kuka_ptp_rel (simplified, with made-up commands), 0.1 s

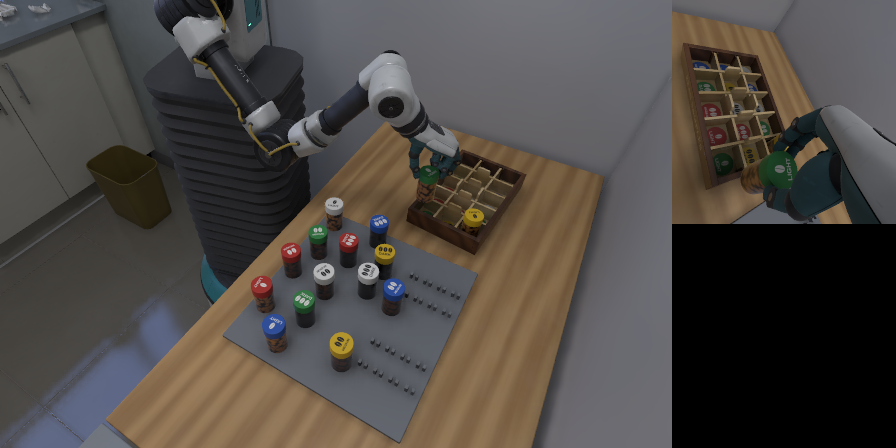R joints 38 13 102 28 -101 -14, 565 -256 184, 0 0 -100, 91 42 0, 35, tips 15 21 125, 24 70 125, 6 71 125, -10 43 56, -22 42 51. Torso joints 343. Base. Camera 576 -980 757, -20 66 -72, 96 28 0

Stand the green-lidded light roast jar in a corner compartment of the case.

PTP_REL {A1 0.09, A2 -2.15, A3 -0.51, A4 -2.21, A5 0.22, A6 -0.56}
GRIP(20.1)
